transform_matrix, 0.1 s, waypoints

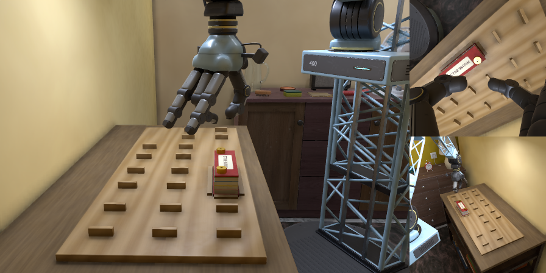R 676 234 190, -1 0 -100, 92 38 -1, 33, tips 0 -29 158, 30 123 158, 0 27 160, -30 125 157. Base. Camera 1015 879 367, -40 -87 -28, -91 42 0
matrix: -0.381 0.925 -0.006 0.676 0.925 0.381 -0.004 0.234 -0.002 -0.007 -1.000 0.190; gripper: 0.033; thumb: 0.000 -0.029 0.158; index: 0.030 0.123 0.158; middle: 0.000 0.027 0.160; ring: -0.030 0.125 0.157
base: 0.000 0.000 0.000

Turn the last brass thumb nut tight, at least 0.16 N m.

done
